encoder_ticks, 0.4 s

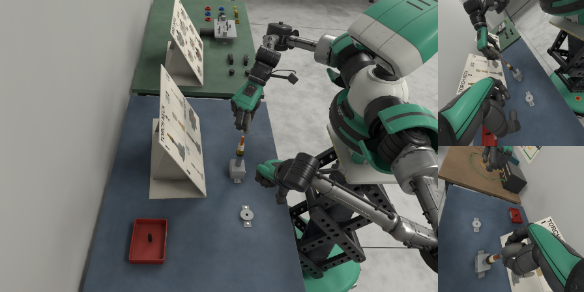R joints 83 44 -70 123 75 -71 24, 399 -4 238, 0 0 -100, 58 81 0, 20, tips 16 29 124, 25 64 125, 7 64 125, -10 43 56, -22 42 51. L joints 100 92 -84 119 125 -78 -53, 351 287 259, 1 1 -100, -16 99 0, 15, tips 17 -26 107, 17 -68 108, 7 -43 74, -10 -40 66, -21 -39 60. Torso joints 310. Base. Camera 570 862 973, -8 -72 -69, -100 3 8
2987,2545,1255,3450,2905,1243,2325,20,16,29,124,25,64,125,7,64,125,-10,43,56,-22,42,51,3191,3090,1090,3397,3470,1156,1442,15,17,-26,107,17,-68,108,7,-43,74,-10,-40,66,-21,-39,60,310,0,0,2048

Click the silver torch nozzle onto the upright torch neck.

2948,2560,1225,3473,2829,1281,2330,4,20,62,110,21,44,118,6,48,118,-10,42,56,-22,42,51,3191,3089,1090,3396,3470,1156,1441,14,17,-26,107,17,-67,108,7,-43,74,-10,-40,66,-21,-39,60,310,0,0,2048
